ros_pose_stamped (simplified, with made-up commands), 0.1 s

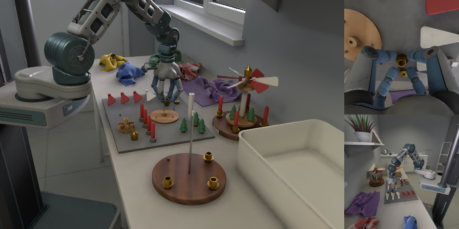R 448 295 50, 0 0 -100, 24 97 0, 37, tips 0 -28 157, 28 0 158, 0 28 157, -28 0 157. Base. Camera 683 -854 563, -16 88 -45, 98 19 3
pose: {position: {x: 0.4483, y: 0.2954, z: 0.0496}, orientation: {x: 0.122, y: 0.993, z: 0.000, w: 0.002}}
gripper: {position: 0.0375}
thumb: {thumb_x: 0.0000, thumb_y: -0.0281, thumb_z: 0.1572}
index: {index_x: 0.0281, index_y: 0.0000, index_z: 0.1576}
middle: {middle_x: 0.0000, middle_y: 0.0284, middle_z: 0.1575}
ring: {ring_x: -0.0281, ring_y: 0.0000, ring_z: 0.1572}
base: {forward: 0.0000, left: 0.0000, turn_left: 0.000}

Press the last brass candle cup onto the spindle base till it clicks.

pose: {position: {x: 0.4483, y: 0.2956, z: 0.0469}, orientation: {x: 0.121, y: 0.993, z: 0.000, w: 0.002}}
gripper: {position: 0.0376}
thumb: {thumb_x: 0.0000, thumb_y: -0.0279, thumb_z: 0.1573}
index: {index_x: 0.0282, index_y: 0.0000, index_z: 0.1576}
middle: {middle_x: 0.0000, middle_y: 0.0276, middle_z: 0.1574}
